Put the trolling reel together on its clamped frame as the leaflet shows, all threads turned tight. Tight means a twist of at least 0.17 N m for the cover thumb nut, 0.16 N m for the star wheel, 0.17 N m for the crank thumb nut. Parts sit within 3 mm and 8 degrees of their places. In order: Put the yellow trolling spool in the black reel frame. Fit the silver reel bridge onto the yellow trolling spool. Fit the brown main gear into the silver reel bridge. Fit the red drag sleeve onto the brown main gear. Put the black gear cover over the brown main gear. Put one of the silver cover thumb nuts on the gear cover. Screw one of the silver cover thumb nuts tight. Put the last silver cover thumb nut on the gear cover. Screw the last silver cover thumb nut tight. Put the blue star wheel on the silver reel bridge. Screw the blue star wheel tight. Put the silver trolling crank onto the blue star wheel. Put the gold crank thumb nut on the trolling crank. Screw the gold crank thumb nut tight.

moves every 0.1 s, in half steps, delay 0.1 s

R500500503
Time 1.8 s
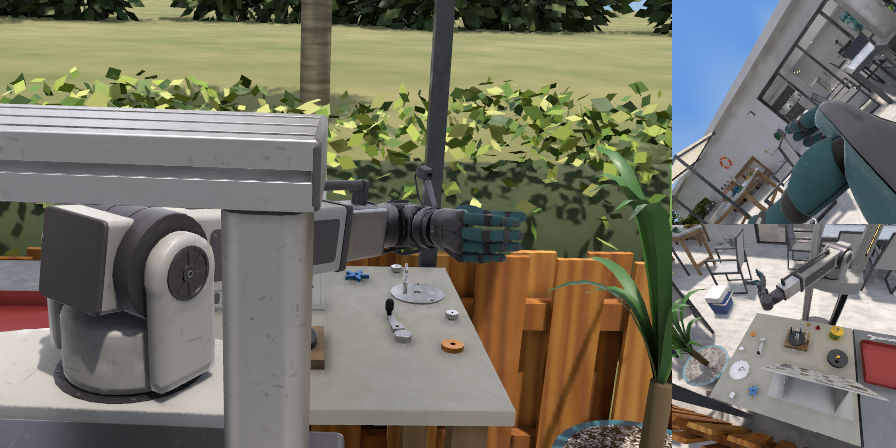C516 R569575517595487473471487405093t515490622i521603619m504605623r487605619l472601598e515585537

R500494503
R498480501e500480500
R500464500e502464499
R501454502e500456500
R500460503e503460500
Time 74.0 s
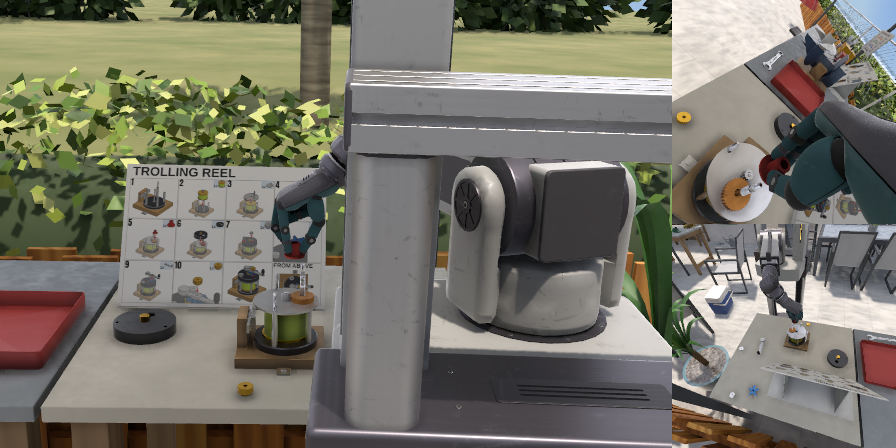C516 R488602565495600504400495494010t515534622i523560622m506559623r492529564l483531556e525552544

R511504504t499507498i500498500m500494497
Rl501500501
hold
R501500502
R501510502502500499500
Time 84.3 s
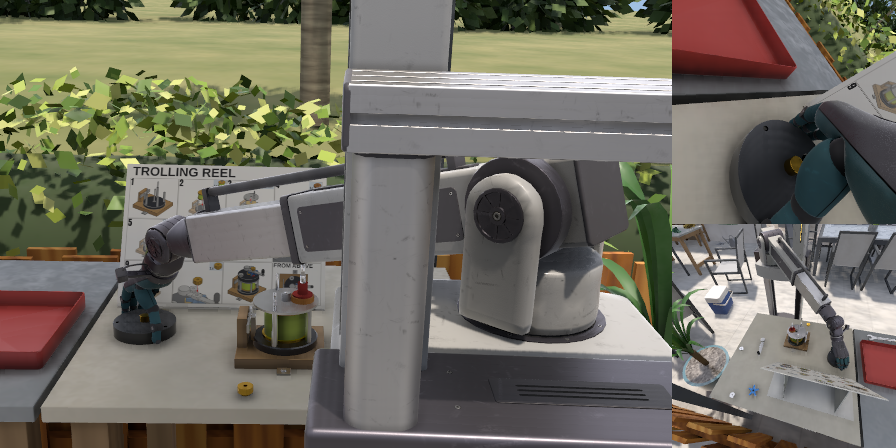C516 R415650582500600500441500581093t515482617i521611615m504611620r487614615l472607594e452592545

Rt500504501i500497501m500500499r500494503l500495503
Rt500511503i500494502m500498499r500496502
Rt500510503i500495502r500495502
Rt499509503i500494503m500497501
Rt498509502i500493503r501493502
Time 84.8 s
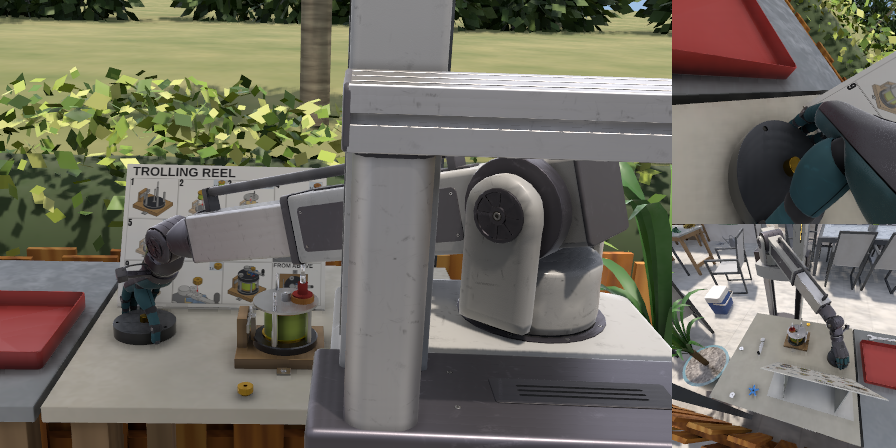C516 R415650582500600500441500581093t516483618i521609616m504609620r487609618l472602598e452592545

Rt498510502i500492503m500496501l500500501
R501498502t498511502i500491503r501494502
R501490502m500495501r501496501
R501478502
R503468503
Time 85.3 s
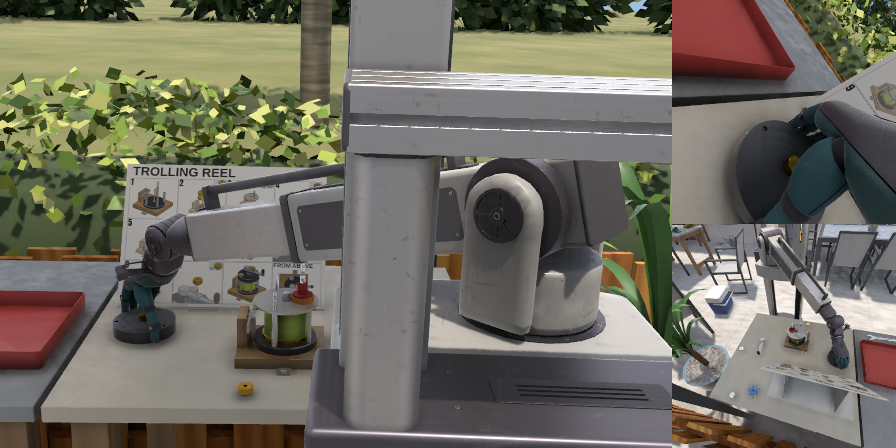C516 R415648582500600500441500581093t517484619i522609616m504609620r487608618l472601599e452592545

R503464503t496510502r500497501
R501462502
R501470502
hold
hold
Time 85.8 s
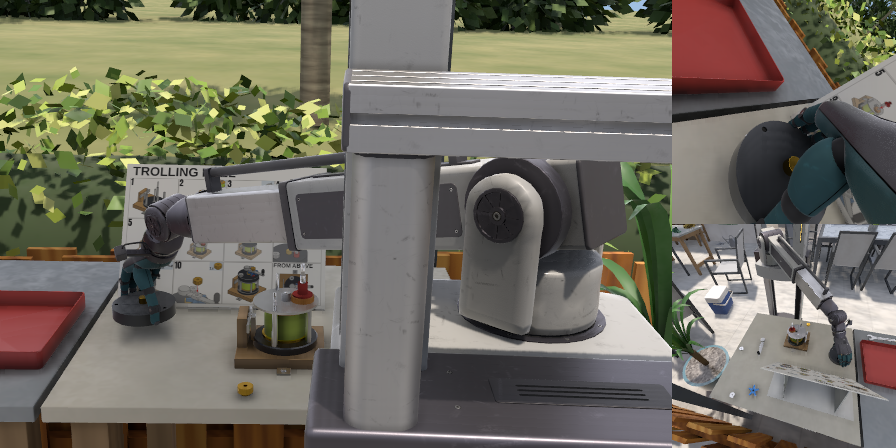C516 R415640582500600500441500581093t515484619i522609616m504609620r487608618l472601599e452584545

R501498502
Rt498509501i499491503m501495501r501496501
hold
R506496500500502500500
R517482498500514500500
R532466494498526501500t497508501m501494502r500498501
R553452488498538501500
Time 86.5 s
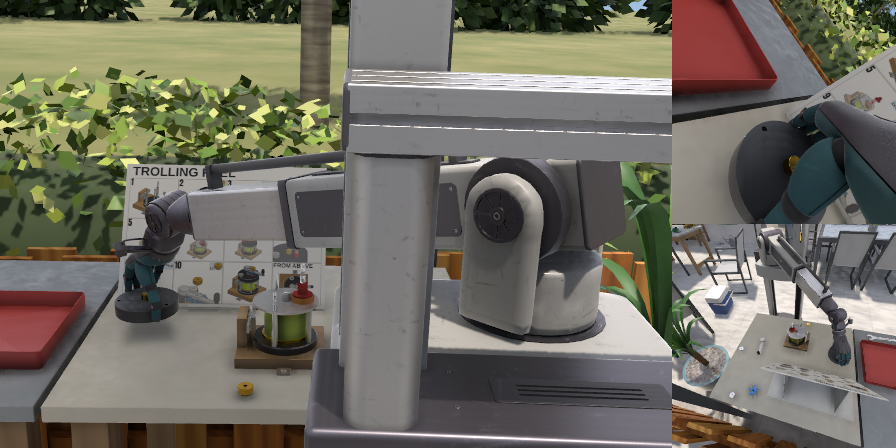C516 R417637582500600500447500585093t516484619i522609616m504610620r488608618l472601599e453582544

R574442484500548500500
R584440481500550500500r501495502
R587442481500548500500
R588444483500546500500
R589444481499546498500
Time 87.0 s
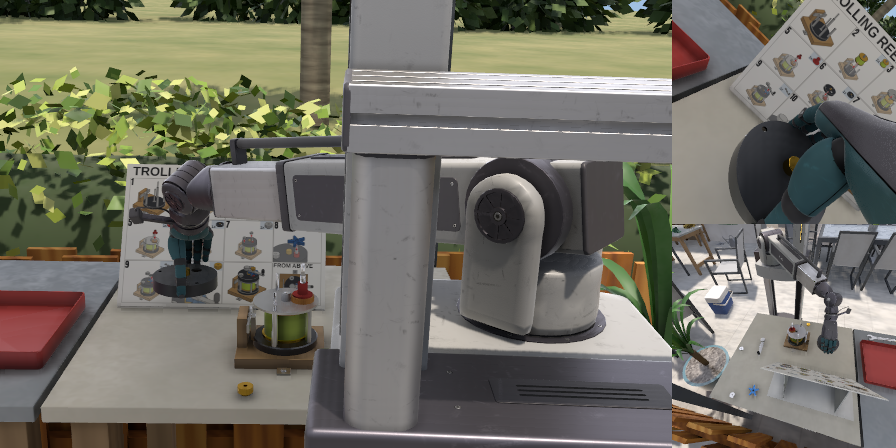C516 R435623577498600500484499599093t515484619i522609616m504610621r488608618l472601599e463570533

R591448480499546498500
R591450480500546500500
R594450480500548500500t498507501m500494501r500494502
R594454480497550500500
R592460482497550500500
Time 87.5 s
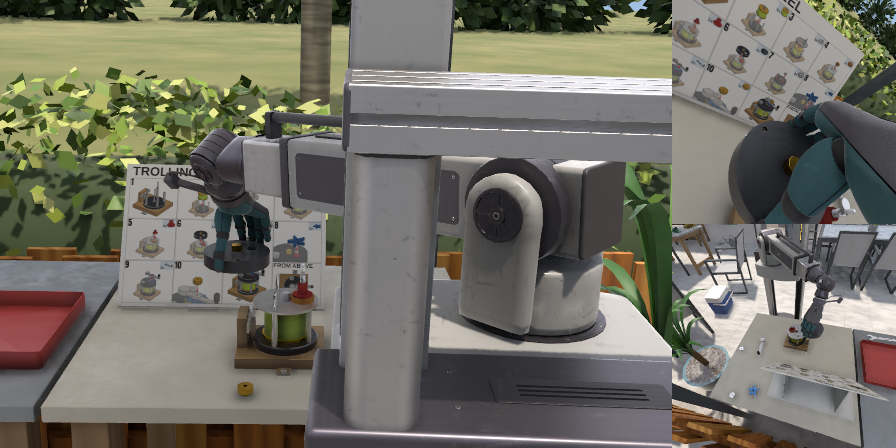C516 R462608571497600502532500595093t515484619i521609616m504609621r487608618l472601599e475557525

R588468483499550498500
R575486486500546497500
R556508489499538498500
R532530494499522498500
R513542500
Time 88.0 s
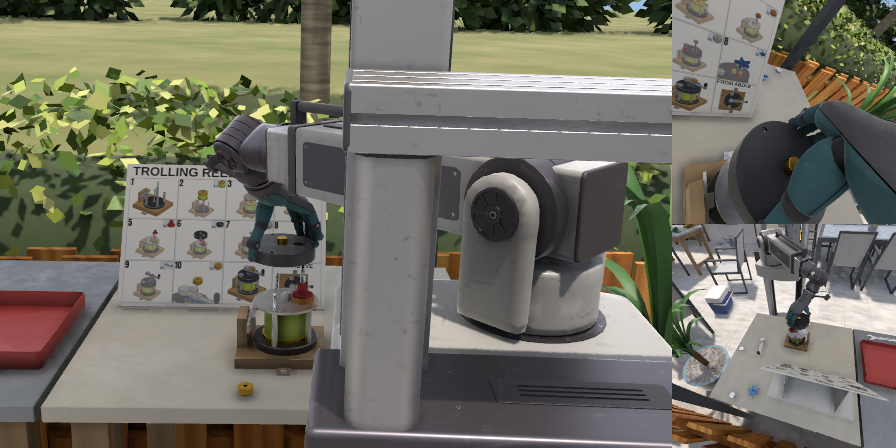C516 R481604566497600503567500574093t516484619i521609616m504609621r487607618l472601599e484553523

R504546502
R501542502
R501524502
R501506502
hold
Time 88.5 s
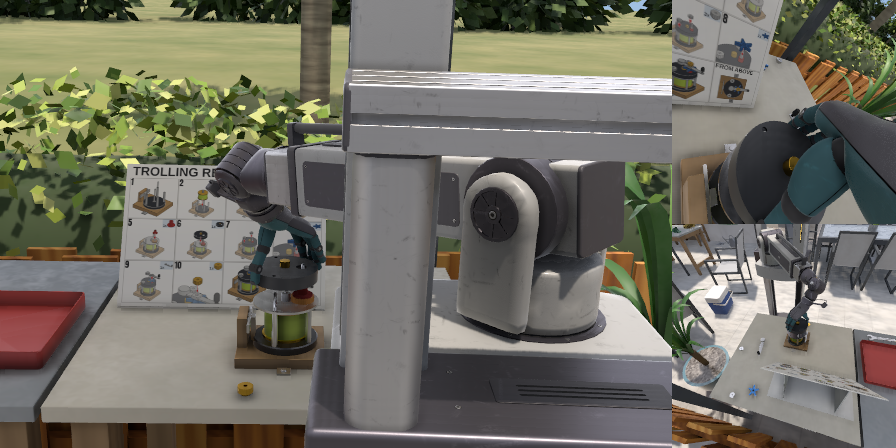C516 R482614566498600503568500573093t516484619i521609616m504609621r487607618l472601599e484561524

hold
R504510505
R505522506499502498500
R504526505
R503524503499502498500
R503514503
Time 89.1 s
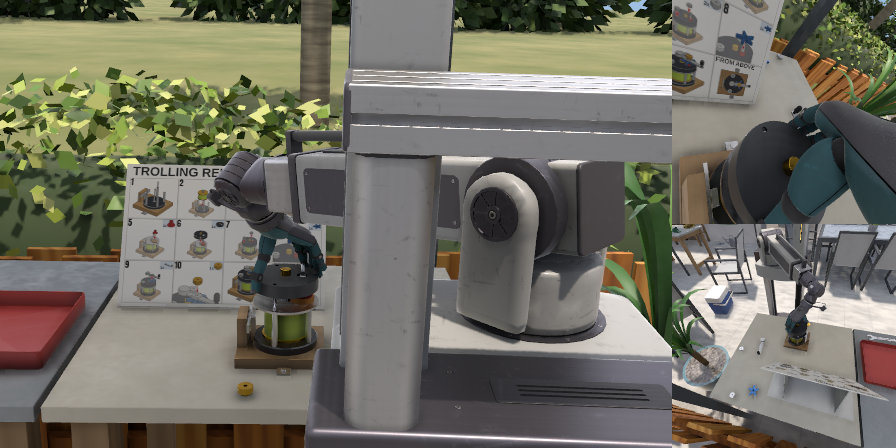C516 R482618567499600502569499573093t516484619i521609616m504609621r487607618l472601599e484564525

hold
hold
R501504502498498501500
R501510502
R501514502
R503514503
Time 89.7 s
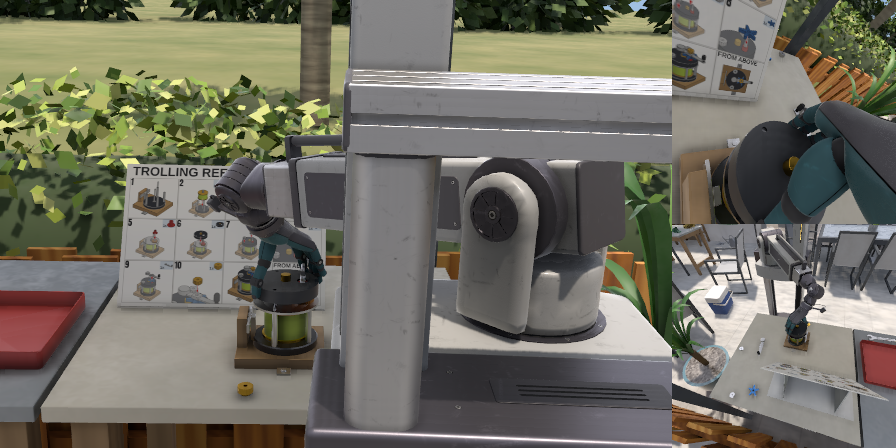C516 R482621567499600501568500573093t516484619i521609616m504609621r487607618l472601599e484567525

R503514503
R503514500
R501510502
R501502502
hold
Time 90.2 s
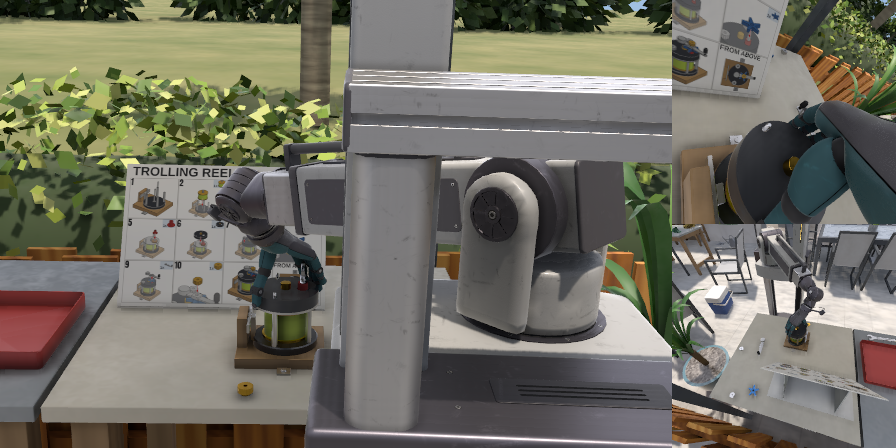C516 R482624567499600501568500573093t516483619i521608616m504609620r487607618l472601599e484570525

hold
Rt500507502i499494502m501496501r501496501
Rt500502501i500498501m500499501r500499501
Rt499500500i500501500m500501500r500501500
Rt499499499l500501500
R503502503t498499499i500500499m500501499r500500499l500501499
Rt499499499i500500499m500501499r500501499l500502499
Rt503497498i500503497m500503497r500502498l500504498
Rt502494497i500507495m500507495r500507495l500507495
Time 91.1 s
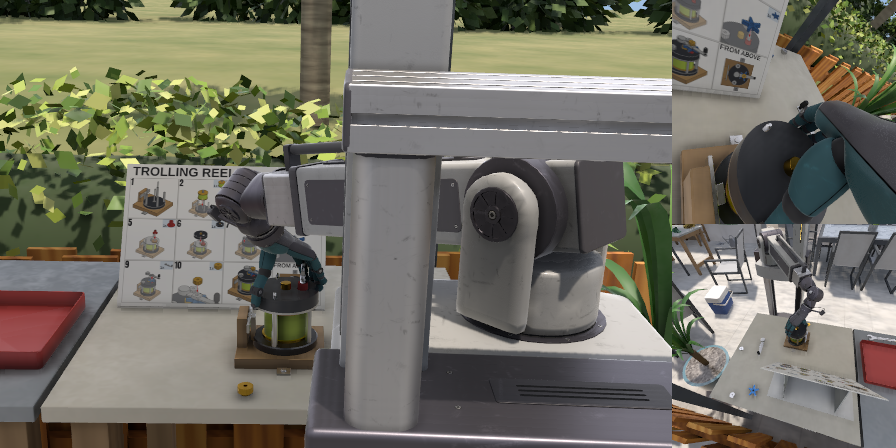C516 R483625567499600501568500573093t515481618i521611615m504611620r487610617l472603598e484570525

Rt496494497m500507495l500510492
Rt498497499r500507495
R501496502m500502499l500505496
R501480502
R501462502l500501499
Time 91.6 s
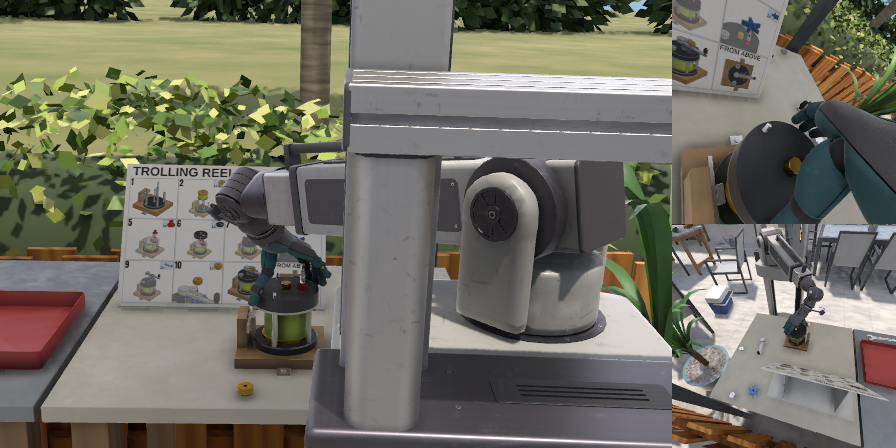C516 R482624567499600501568500573093t515475615i521617610m504619614r487618611l471613589e484570525

R501440502r501501500
R501426502
R503434503
R503450503
R503472503
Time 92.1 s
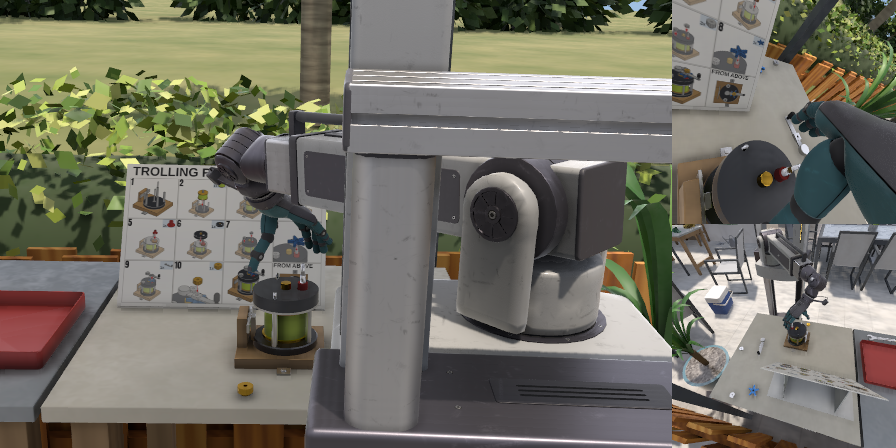C516 R482607567498600501568500573093t515475615i521617610m504619614r488620610l471614589e484557525

hold
hold
hold
B501505500
B504517500
B507531500
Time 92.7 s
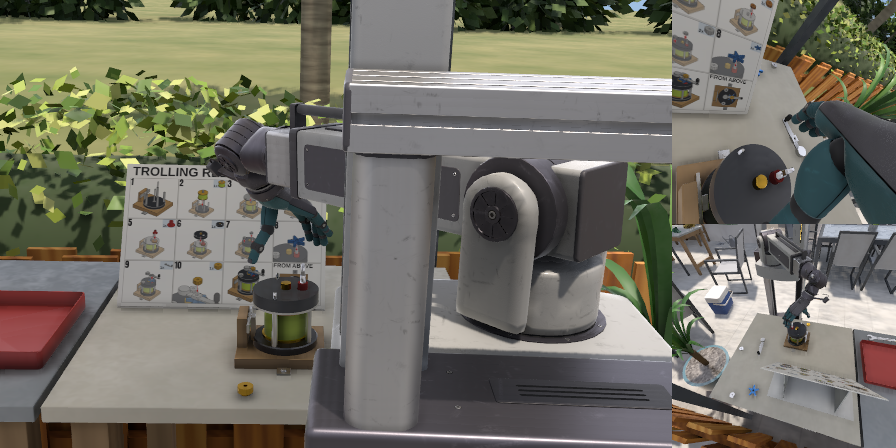C516 R482605567498600501568500573093t515475615i521617610m504619614r488620610l471614589e483554525

B508540500
B509541500
R500500500 B507532500
B504518500
hold
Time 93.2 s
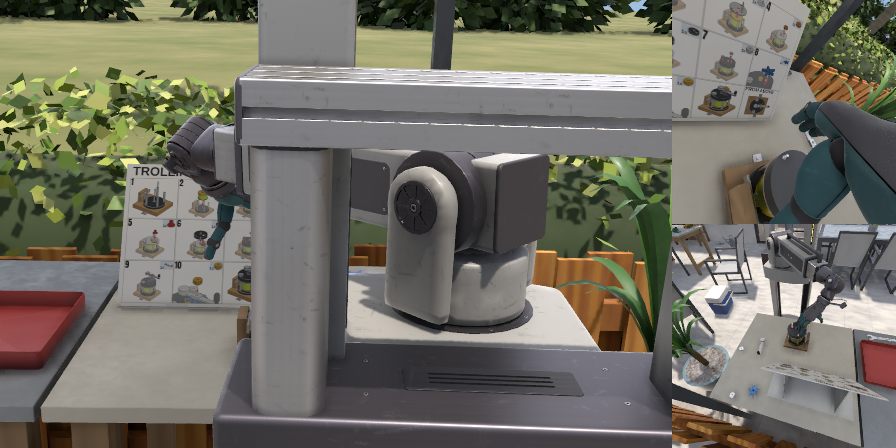C516 R464606571499600501568500573093t515475615i521617610m504619614r488620610l471614589e465554530

hold
hold
hold
hold
hold
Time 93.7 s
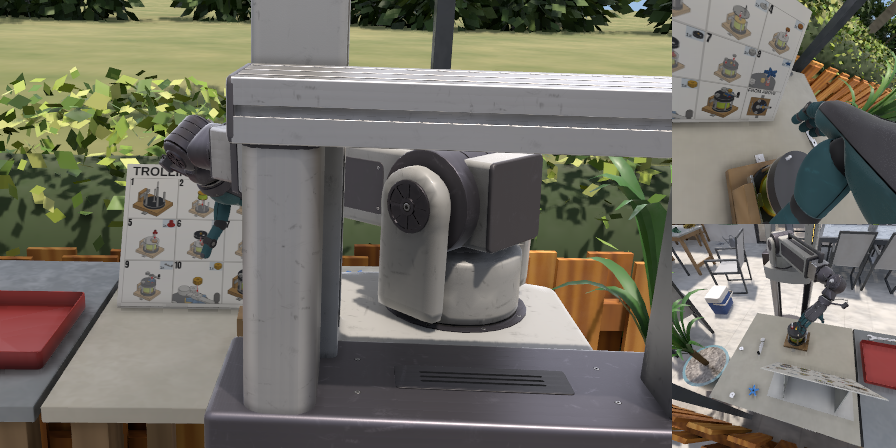C516 R462605572498600501568500573093t515475615i521617610m504619614r488620610l471614589e463554530

hold
Rt500501500
Rt500503502i500498503m500499501r500497502
Rt501507504i501493506m501495504r499474508l500490507
Rt501511505i502489507m502490506r500437499l502460515
Rt501511505i502489506m502489507r503423474l507433501
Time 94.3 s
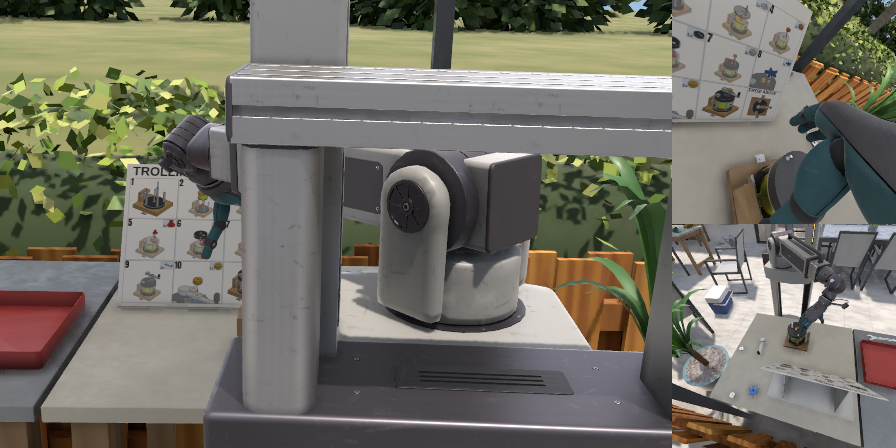C516 R462605572499600501568500573093t516480618i522613614m504616617r487603617l471608594e463554530

Rt501508503m501491505r504443462l510435477
Rt502504502l507460470
Rt501502500l504485479
Rt498501500r500499495l502498495
R508500509501498502500t497503500i500497501m500498500r500499497l502499496
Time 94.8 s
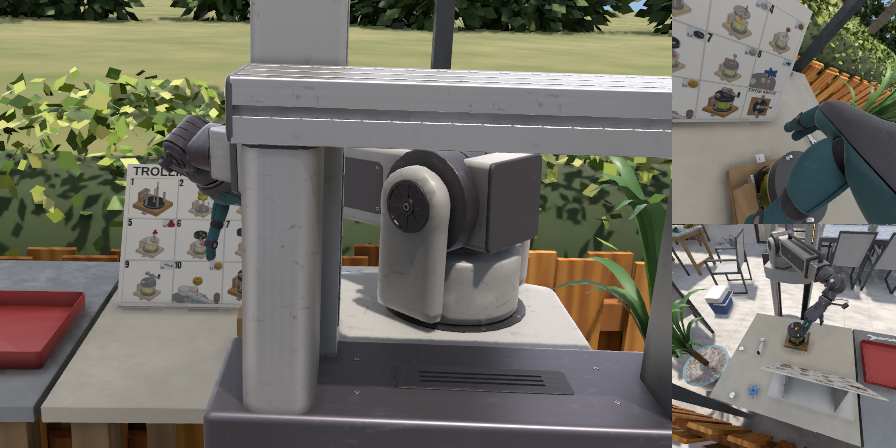C516 R462605572499600501568500573093t518490622i524604619m506605623r491532581l480534575e463554530

R525498529510494505500t498506500i500494502m500494500
R544498549518490508500t499509500i500492503m500491500
R559506565525486510500t500510500i500491503m500490500
R569512578529486509500t500510500i500490502m500490500
R572516581528488505500t500511500i500490502m500489500
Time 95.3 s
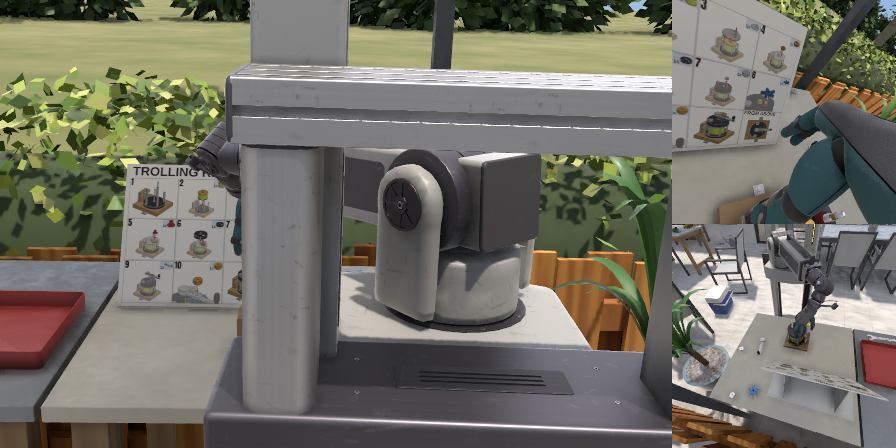C516 R470606582493599512563495578081t515499622i524595622m506596623r491531579l481533571e474556532

R573518582527488501500t500510500i500489501m500489500
R570520582521490497500t500508500i500489500m500489500
R569522583516490497500t500506500i500491500m500489500
R569522583510490494500t500505500i500492500m501495500
R570520585506492492500t500506500i500497500m500495500
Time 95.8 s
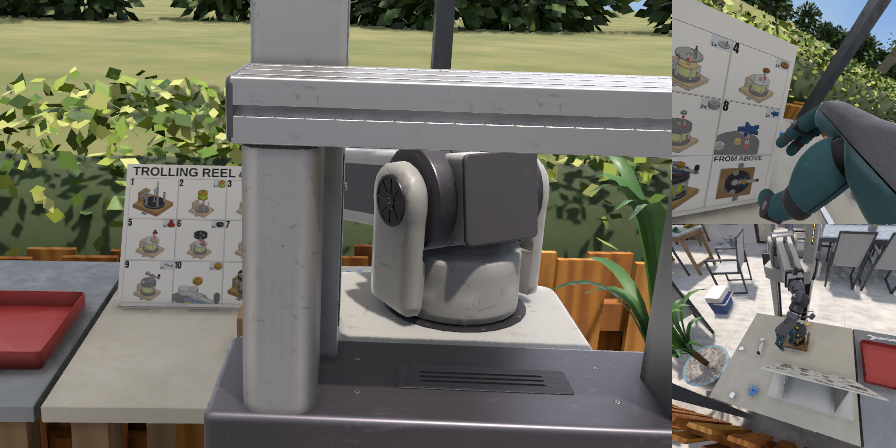C516 R490611607490594532553478582048t515514622i524578623m506577623r491531579l481533571e492566542

R569522586503492492500t500507500i500497500m500497500
R570524585503492492500t500502499i500495499m500495499r500500498l501500499
R569524583503492492500t500496500i500498500m500499500r500500499l501500500
R570526585502490490500t500498500l501500500
R569526586501490492500t500503500m500501500
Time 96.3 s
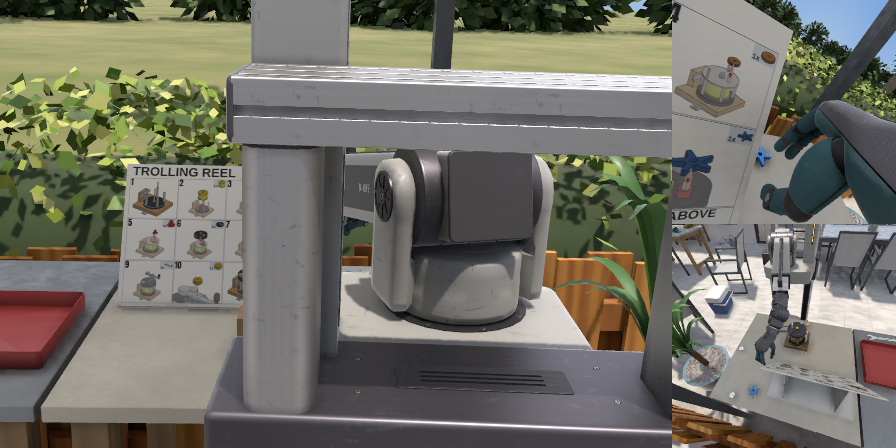C516 R509617629494594533544473585040t515517622i524572623m506573623r491531578l481532571e507573562

R569528586498490491500t501512498i500495500m500495499r500499498l501500499
R569528586492490491500t500504500i500501500m501500500r501500500l501500500
R567530585486490493500i500501500m500501500r501500500
R569532586481490493500i500503500r500500501
R567534585476490494500r499500500
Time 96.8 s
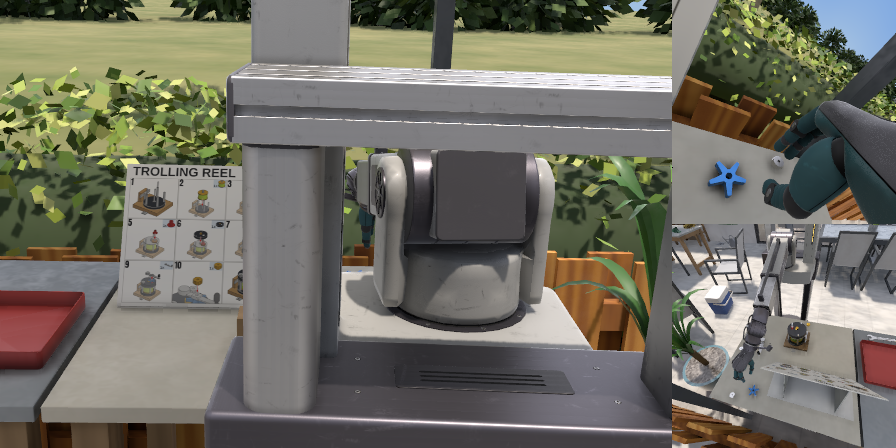C516 R527625652498597525533477592034t516523622i524572623m506572623r492531578l482532570e522578586

R564536584472488495500
R559538578473488497500
R546542560477490498500
R530536535484494500500
R513520515
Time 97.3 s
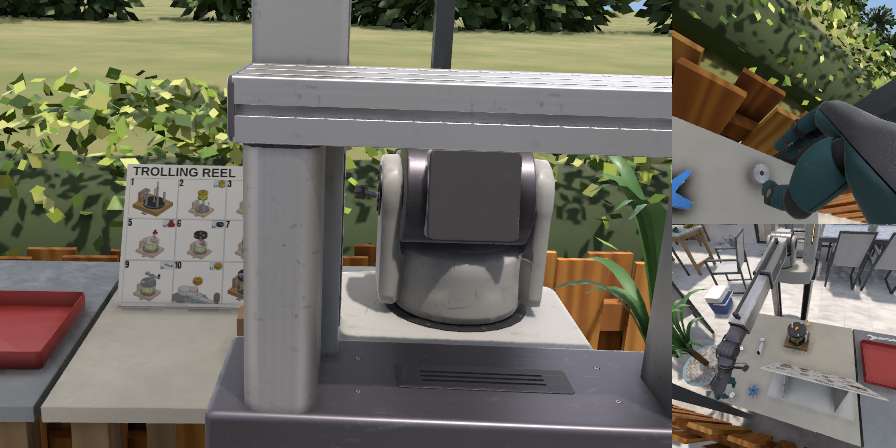C516 R542636670500600501523499597035t515523622i524573623m506573623r491531578l482532571e537581616

R504504505
hold
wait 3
R499500498
hold
hold
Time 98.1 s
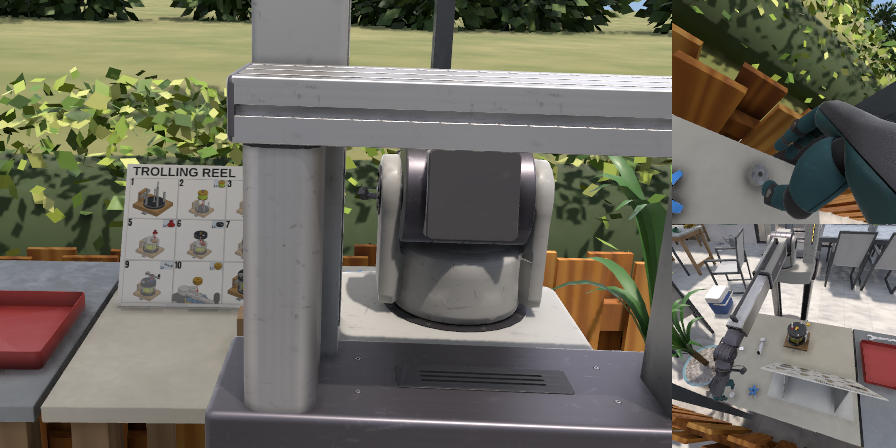C516 R543637671500600500523500597035t515523622i524573623m506573623r491531578l482532571e539583619

R498522501
R497546503
R497552503
R498544501
R500524500
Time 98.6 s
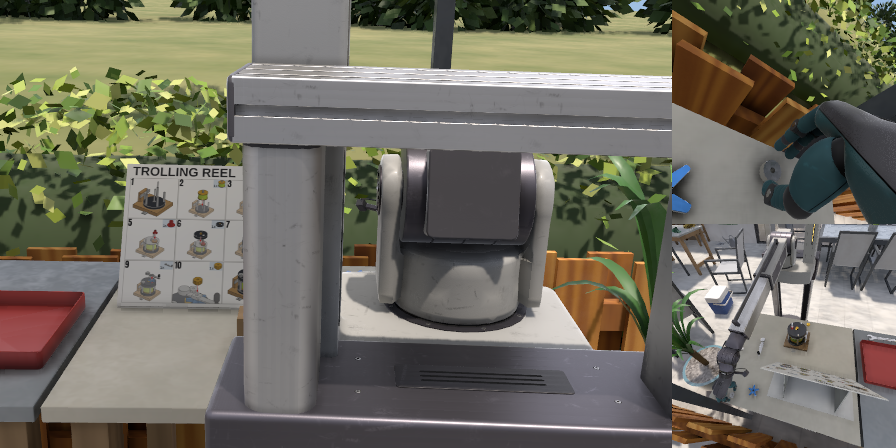C516 R542644672500600500523500597035t515523622i524573623m506573623r491531578l482532571e538589620

hold
hold
Rt500503500i500496500m500499500
Rt500506500i500493500m500495500
Ri500493500
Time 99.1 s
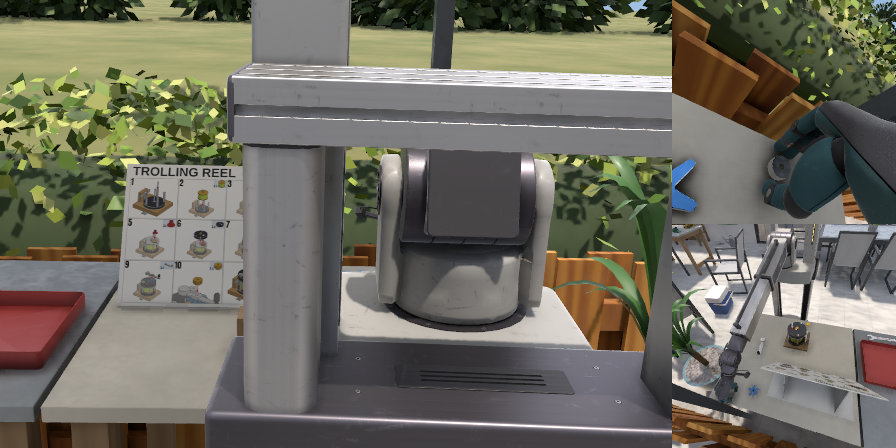C516 R542648672500600500523500597032t516524622i524571623m506572623r491531578l482532571e538592620

Rt499505499i500492499m500495500
Rt499505500i500493499m500495500
Ri500494499m500495500
Rt500499500i500501500m500495500
Rt501504498i499500500m500499499
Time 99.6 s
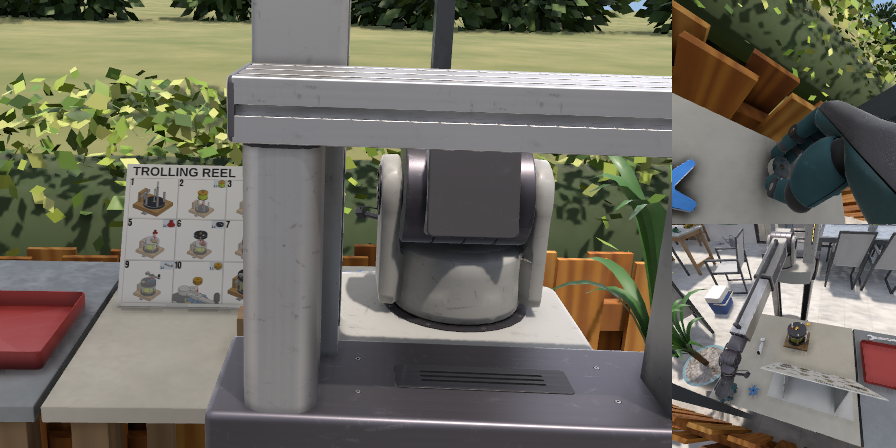C516 R542648672500600500523500597019t515529623i524562623m506565623r491531578l482532571e538592620

Rt501511496i499497499m500497498r500499497l501500498
Rt501513496i499496499m500496498r500499496l502499496
Rt501510497i499495499r500499496
Rr500499496l502499496
R501498502r500499496l501499496
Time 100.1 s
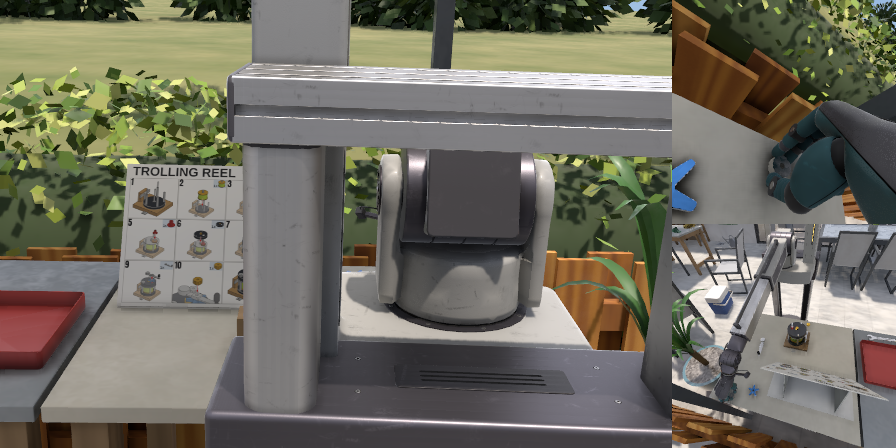C516 R542648672500600500523500597018t515531621i523563623m506565623r491530575l483531567e538592620

R501492502r500499496l501499496
R503484500m500494498r500499496l501500496
R502472499r500499496l501500496
R500464500r500499496
R500464500t500510497r500499496l500500498
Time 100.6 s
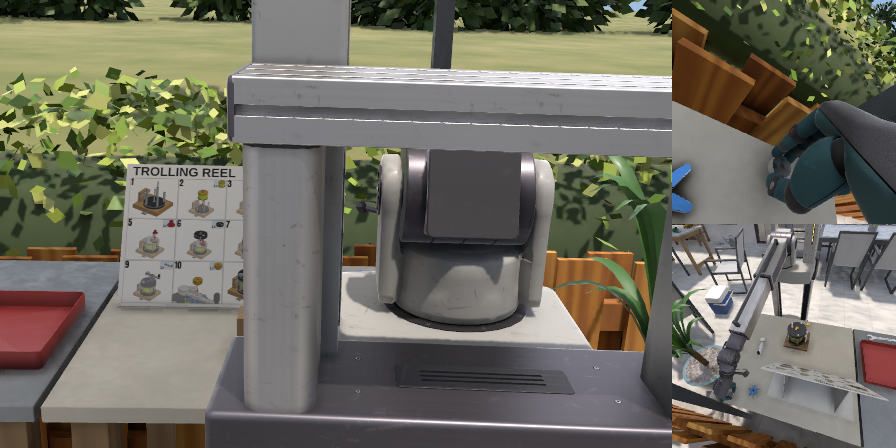C516 R542644672500600500523500597018t515531621i523563623m506565623r492529569l483530560e538589619

R501468502r500500496l500501498
R501480502
Rr500500497
hold
hold
R502498499 B500497500
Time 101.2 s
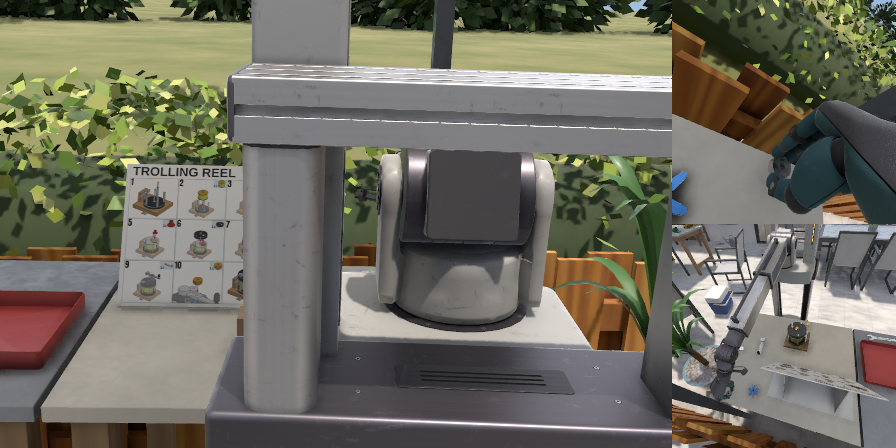C516 R542638672500600500523500597018t515531621i523563623m506565623r492528565l483531557e538584619

B500487500
B499473500
B498460500
B498450500
B498443500
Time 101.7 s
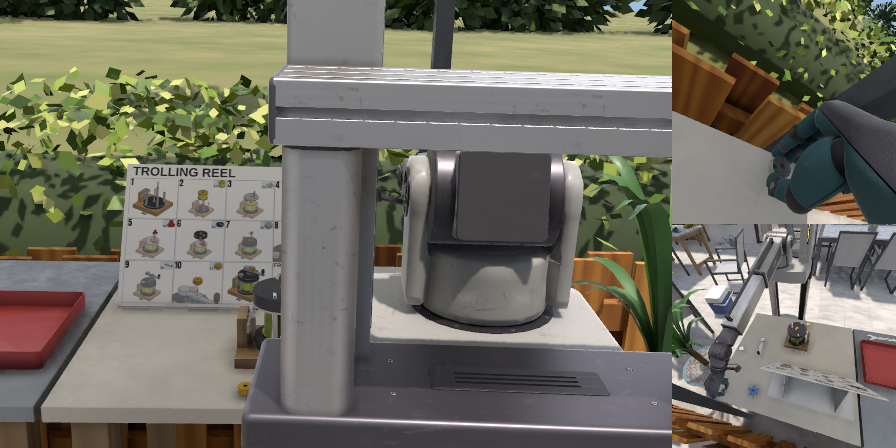C516 R553638671500600500523500597018t515531621i523563623m506565623r492528565l483531557e549583618

B498441500
R498500501 B498443500
B498447500
B498457500
B498468500
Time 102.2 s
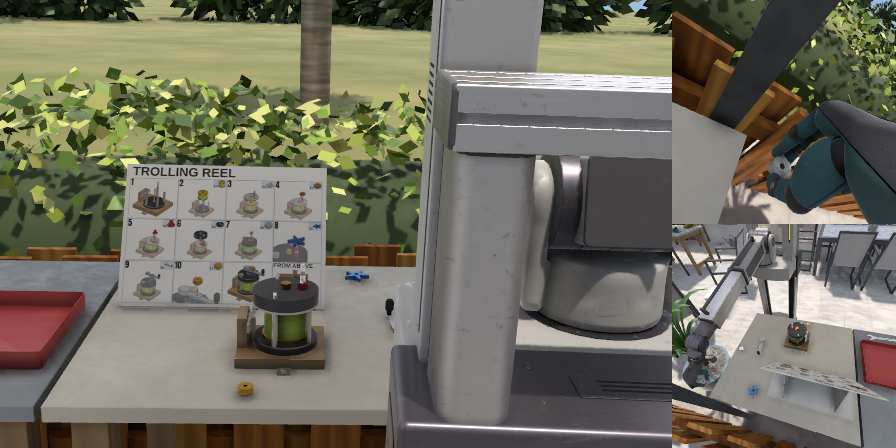C516 R584638669500600500523500597018t515531621i523563623m506565623r492528565l483531557e579583617

B499482500
hold
hold
hold
hold
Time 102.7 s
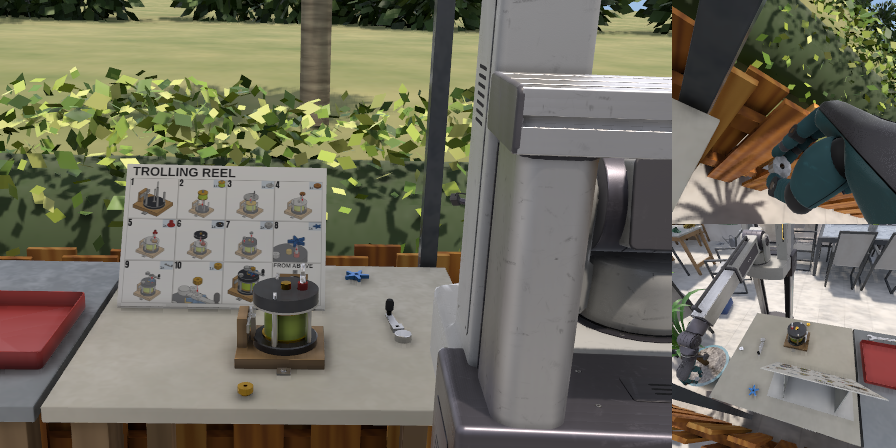C516 R592638668500600500523500597018t515531621i523563623m506565623r492528565l483531557e588583616

R484488485507486499500
R463476466514470498500
R444470448521460497500
R430470436526456499500t501511496i500494498m499493497r500501498
R426474432526456496500t501513496i499493498m499492497
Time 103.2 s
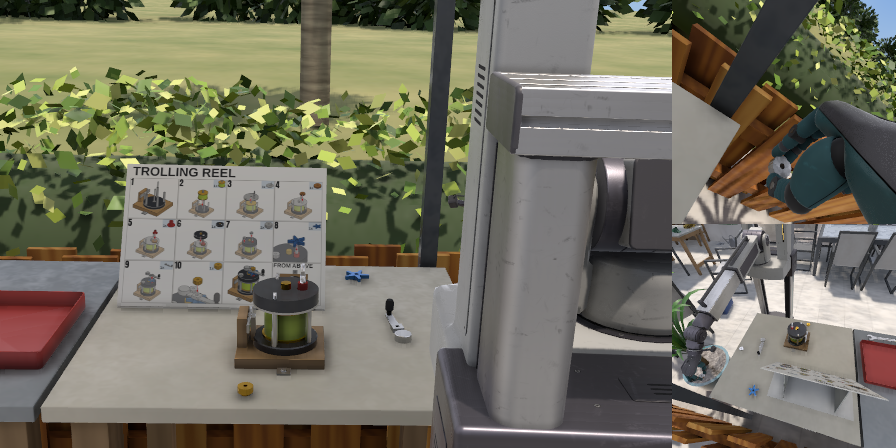C516 R585634662501600510504490599018t515531621i523563623m506565623r492528565l483531557e586582605

R426476432523458496500
R424476433520460496500
R426476435517462496500r500500498
R424478433513464497500
R423478435507464496500
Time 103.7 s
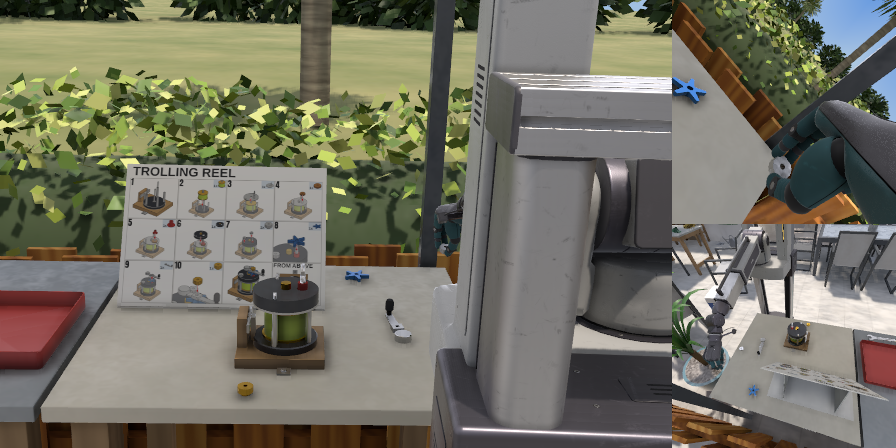C516 R563627644498595530465471589017t515531621i523562622m505564622r492529564l483531557e578581581

R423478435505464496500
R421478436502464496500
R421480436500464494500
R423480437500466494500
R421480436500464494500
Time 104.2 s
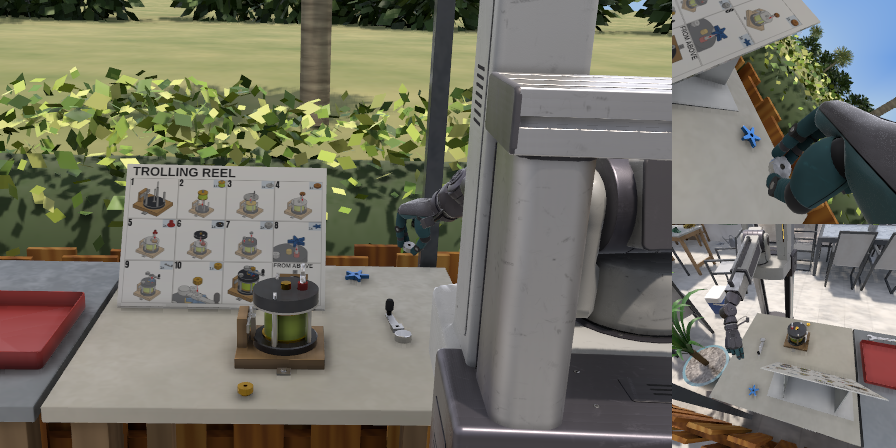C516 R542621627492594534437469571017t515531621i523562622m505564622r492529564l483531557e569576568

R423480435500464494500
R421482436499464496500
R421482436499464496500
R421482436498464494500
R421484436496464493500
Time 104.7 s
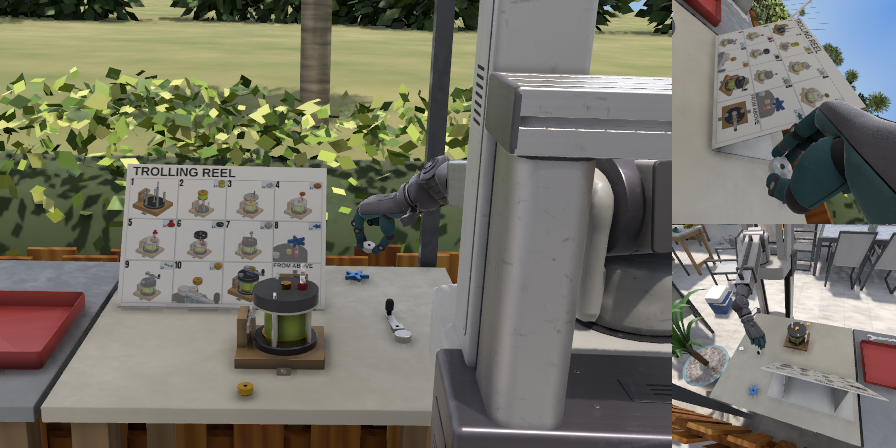C516 R519615609488594532416473547017t515531621i523562622m505564622r492529564l483531557e557571559

R420484437492462491500
R420484437488460489500
R420488437483458486500
R419490440480458483500
R419494440479454481500
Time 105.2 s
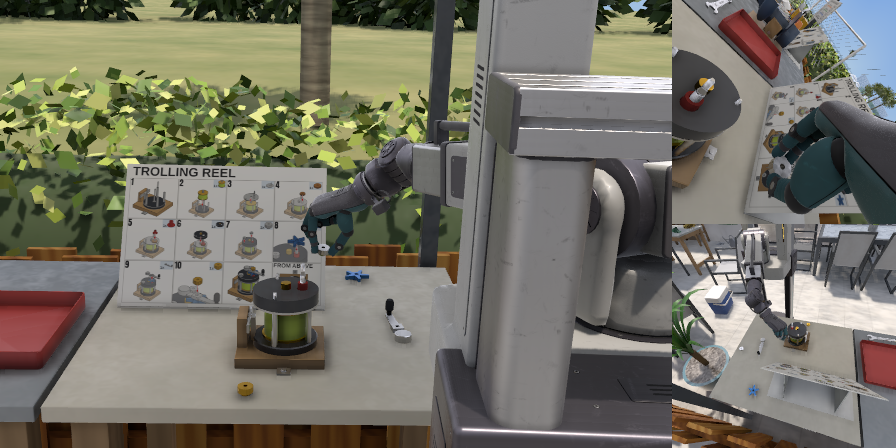C516 R497611591489597520402485515017t515531621i523562622m505564622r492529564l483531557e540563557

R424498442477454483500
R440508454480464486500
R457516468485476489500
R479512484492488494500
R495504497
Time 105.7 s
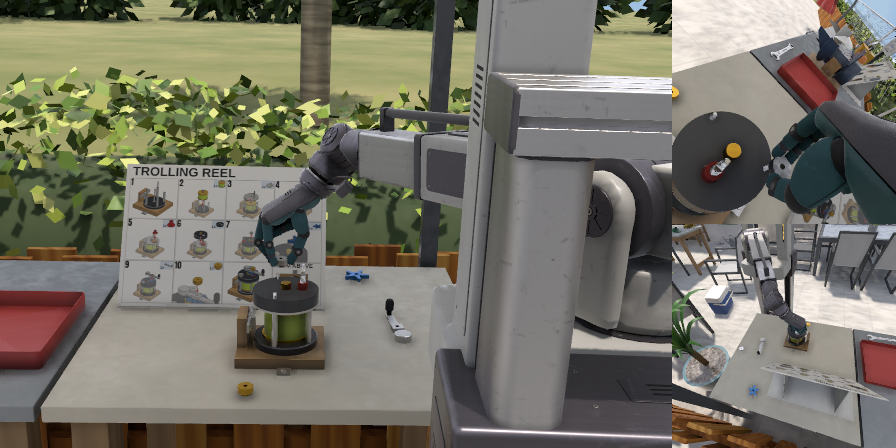C516 R479613576500600501402500482017t515531621i523562622m505564622r492529564l483531557e518560563

R501500502498500501500
hold
hold
R503506503498500501500
R505510506500500503500
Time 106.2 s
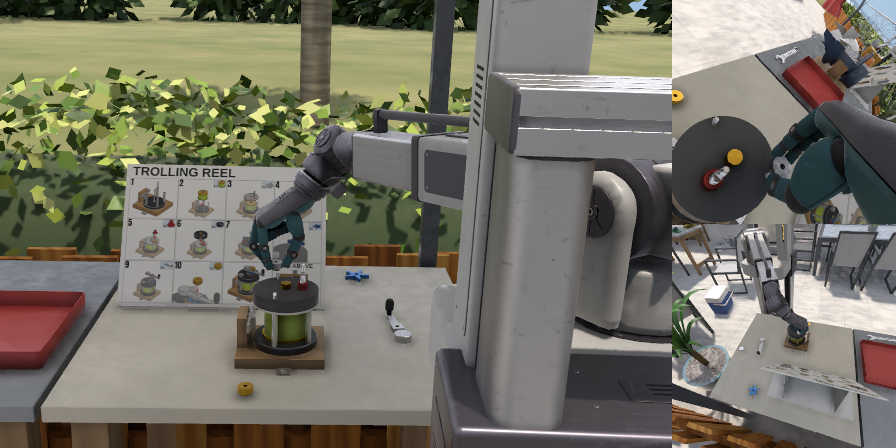C516 R478613576500600500402500480017t515531621i523562622m505564622r492529564l483531557e517561563

hold
hold
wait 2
R503500500
R504500502
R504498502
